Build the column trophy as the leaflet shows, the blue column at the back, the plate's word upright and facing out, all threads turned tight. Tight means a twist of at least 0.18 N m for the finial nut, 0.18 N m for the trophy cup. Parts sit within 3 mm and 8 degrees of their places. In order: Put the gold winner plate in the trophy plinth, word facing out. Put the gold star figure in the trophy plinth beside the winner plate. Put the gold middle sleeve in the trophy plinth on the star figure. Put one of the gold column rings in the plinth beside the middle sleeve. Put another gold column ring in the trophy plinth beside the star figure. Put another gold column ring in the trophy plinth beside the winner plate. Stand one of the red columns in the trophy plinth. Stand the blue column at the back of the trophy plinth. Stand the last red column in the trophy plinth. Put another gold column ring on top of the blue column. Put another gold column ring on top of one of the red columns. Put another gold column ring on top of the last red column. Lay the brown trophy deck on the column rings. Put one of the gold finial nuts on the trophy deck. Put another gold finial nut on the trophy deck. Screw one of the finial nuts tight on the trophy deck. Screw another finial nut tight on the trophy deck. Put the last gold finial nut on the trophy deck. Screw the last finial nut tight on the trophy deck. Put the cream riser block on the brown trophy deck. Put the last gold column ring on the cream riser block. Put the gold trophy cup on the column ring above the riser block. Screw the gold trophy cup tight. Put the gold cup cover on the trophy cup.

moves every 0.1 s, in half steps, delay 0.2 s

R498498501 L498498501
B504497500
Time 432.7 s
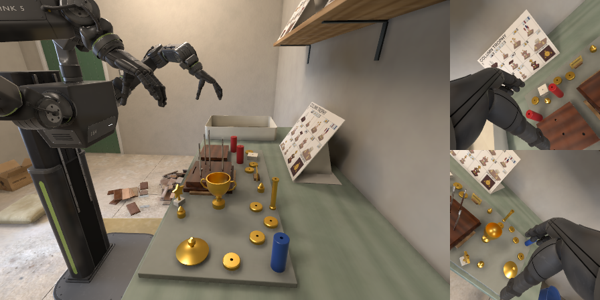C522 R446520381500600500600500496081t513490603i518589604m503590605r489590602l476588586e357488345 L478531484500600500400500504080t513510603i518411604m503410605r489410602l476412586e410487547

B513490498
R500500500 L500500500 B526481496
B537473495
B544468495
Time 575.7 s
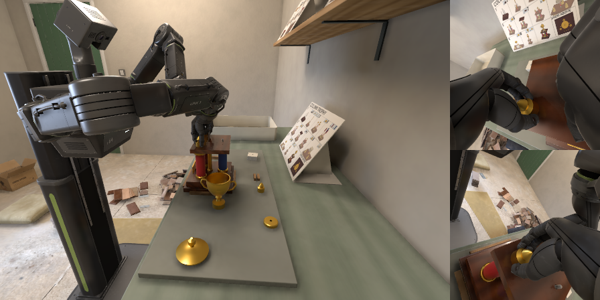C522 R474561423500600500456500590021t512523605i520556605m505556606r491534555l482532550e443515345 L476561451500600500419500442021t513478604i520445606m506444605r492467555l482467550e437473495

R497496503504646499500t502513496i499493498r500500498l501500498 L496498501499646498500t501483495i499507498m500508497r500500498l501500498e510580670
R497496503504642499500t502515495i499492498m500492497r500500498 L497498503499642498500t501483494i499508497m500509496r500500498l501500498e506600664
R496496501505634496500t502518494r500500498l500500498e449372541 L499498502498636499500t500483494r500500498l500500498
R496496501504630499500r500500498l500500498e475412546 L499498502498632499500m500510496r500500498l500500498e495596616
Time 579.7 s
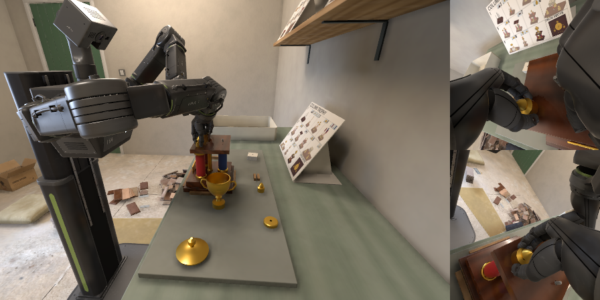C522 R474561423501600499454501589022t512523605i520557606m505557606r492534555l482533550e443516343 L476561450499600499420499440021t512477605i520444606m505443606r492466556l482467550e438475498

R496498501500558500500t501514496i499495498m500493497r500500498l500500498e472478468 L497498503499558498500t502487496i499508498m500507497r500500498l500500498e491498544
R498500501500604500500t501517495i499494498m500492497 L498498501500604500500t502481494i499511497m500510496e496514599
R498498501500636500500t501514496i499495498r500500497l501500498 L496498501500636500500i498509497r500500497l501500498e502538641
R499498502502648499500t502515496i499494498m499491497l501501498 L496498501499648498500t501481494l501500498e510572670
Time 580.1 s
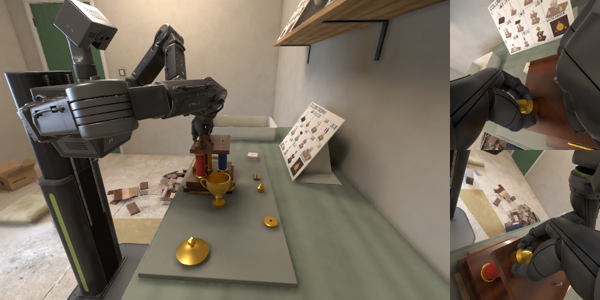C522 R474561423500600499463501593020t512523604i520555605m506556605r492534554l482533549e443517343 L476561451500600499415499448019t513477605i520446605m505445605r492466554l482467549e437474497

R499496502504646499500t502516495i499493498m499490497r500500498 L497498503499648498500i498509498r500500498e508594672
R497496503504642499500t502517495i499492498r500500498l500500498e447376527 L499498502499644496500t500482494r500500498l500500498e502606657
R494496502504636499500t502518494m500492497r500500498l500500498e468400542 L499498502497640497500
R494496502504636499500r500500498 L499498502497638497500i499509497r500500498l500500498e500604604
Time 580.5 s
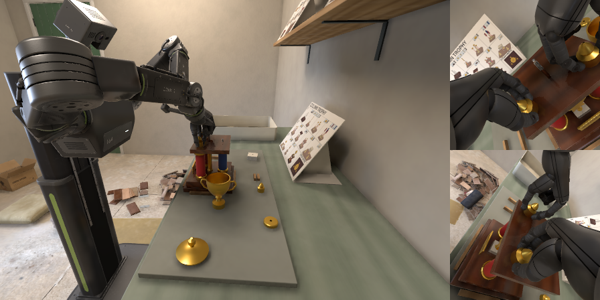C522 R474561423500600498538502592019t513523604i520555605m505554605r492534552l483534547e433504337 L475561450498600500402498521018t514476605i520446606m505444605r492466552l483467546e437481519

R496496501503638497500 L501496502497638497500e513620584
R499496502501644496500m500490496r500501498l500500498 L501498502497642497500r500500498l500499499
R499496502501648496500 L501498502496648499500
R501496502499654496500t505516495e524440647 L502498501496652499500
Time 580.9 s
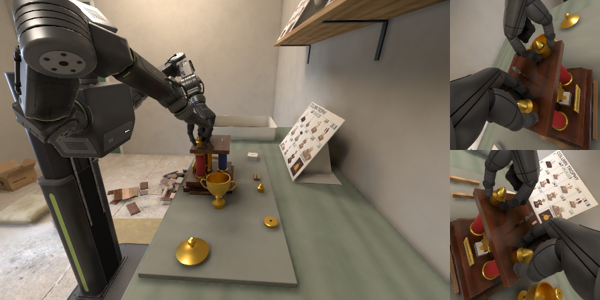C522 R473561423498600499590502544019t511525604i521555605m505556605r492534549l482534545e429489345 L475561451499600502441498581018t513476605i520447605m505445605r492467550l482467544e438496536

R500496500499656496500e518446661 L502496499494656502500
R498496501497656497500t504516495r499501499l500501500e504448673 L500498500494658502500t499483494r500499499l500499499e569556433
R499496502497628497500t501508498i499497499m500496499e498464644 L499496498493630504500t499492498i499505499m500504499
R499496502498584499500t499501500i500501500m500501500r500499500l500499500 L497498497495584504500t500501500i500501500m500501500r500501500l500501500
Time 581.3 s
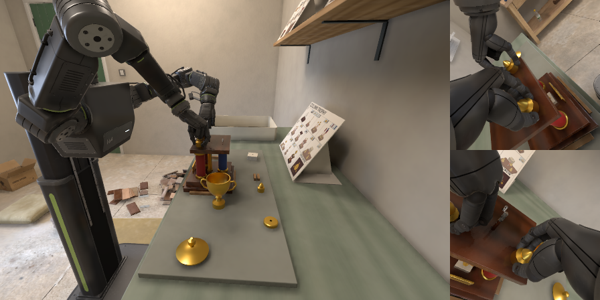C522 R473561423499600501594501466019t512524604i521555605m505555605r492535548l482534543e433480364 L476561451501600503517497599018t514476604i520445606m505445605r492466549l482466544e444512538

Rt499500500i500502500m500502500r501499501l500499500 L497498497t500502500i500500499m500499500r500501501l500501501
R496498501498514501500t501500500i500503500m500502500 Lt500502500i500499500m500498500
R496500499498476501500t501499500i500503500m500502500 L496498499500476500500t500502500i500498500m500498500
R496500499498428501500t501498500i500504500m500503500 L498498499500428500500t500503500i500497500m500497500e466480543
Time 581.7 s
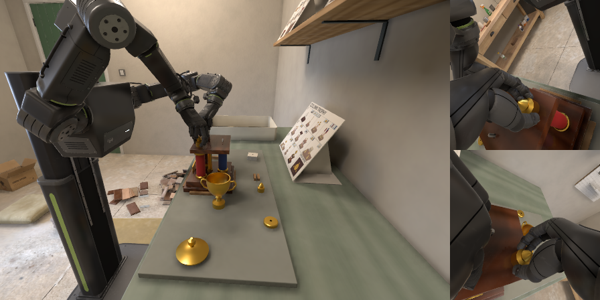C522 R474561423500600500569500428023t510522605i521556605m505557606r492534548l482534543e432475381 L476561451500600499559500581022t514478605i521444606m505443606r492467549l482467544e451517530

R496500499500384500500t501496499m500504499r499500502l501499502e483504403 L498498499500384500500t499504500i499495500m500497500r500500503l500500501
R495498497500358500500t501496500i500502500m500503500r499500503l501499504 L498498499500358500500l501501502
R493498498500350500500t501498500e479530358 L495496497498352501500l501501504
R495498497500350500500i499501500 L495496495496352499500r500500502
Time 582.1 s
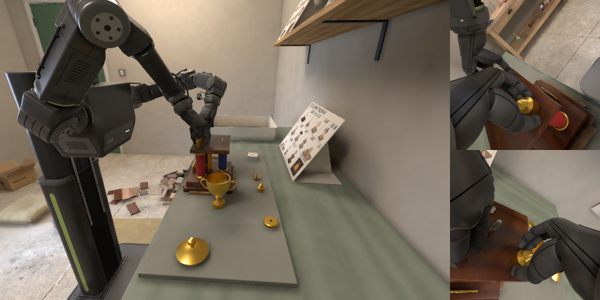C522 R474561423500600500591500458029t511519604i521560605m505561605r492534549l482533545e431475376 L476561451500600501526499597029t514482605i520440606m505440606r492467551l482467545e448514534

R495500497502354499500r500500502l500500501e488570360 L495494495496356499500t499500500
R497500497502356499500l500500502e497588370 L495496497496358499500r500500502l500500502e477420471
R499498496504358499500r500500502 L497494497496360499500i500501500
R501498498503360497500r500500502 L499496498497360497500
